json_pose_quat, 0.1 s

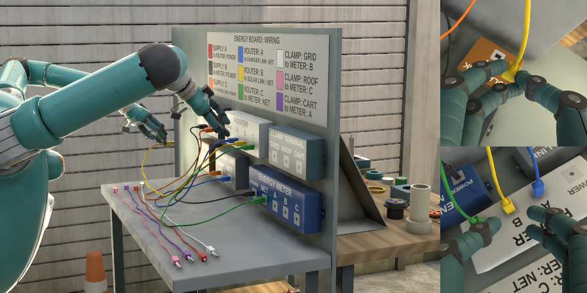R 611 -2 241, 70 19 -69, 17 89 42, 27, tips 0 -22 146, 12 22 147, -12 21 146. L 547 391 144, 68 -11 -72, -27 89 -38, 0, tips 0 9 144, 12 -15 147, -12 6 141. Base. Camera 27 -1535 510, 34 92 -19, 94 -35 -1
{"right": {"position": [0.611, -0.002, 0.241], "rotation": [0.358, 0.159, 0.904, 0.171], "gripper": 0.027, "thumb": [0.000, -0.022, 0.146], "index": [0.012, 0.022, 0.147], "middle": [-0.012, 0.021, 0.146]}, "left": {"position": [0.547, 0.391, 0.144], "rotation": [0.346, -0.197, 0.907, -0.133], "gripper": 0.000, "thumb": [0.000, 0.009, 0.144], "index": [0.012, -0.015, 0.147], "middle": [-0.012, 0.006, 0.141]}, "base": [0.000, 0.000, 0.000]}

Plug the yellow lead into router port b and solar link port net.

{"right": {"position": [0.610, -0.001, 0.241]}, "left": {"position": [0.578, 0.392, 0.132], "rotation": [0.346, -0.192, 0.907, -0.145], "thumb": [0.000, -0.002, 0.138], "index": [0.012, 0.007, 0.137], "middle": [-0.012, 0.007, 0.140]}}
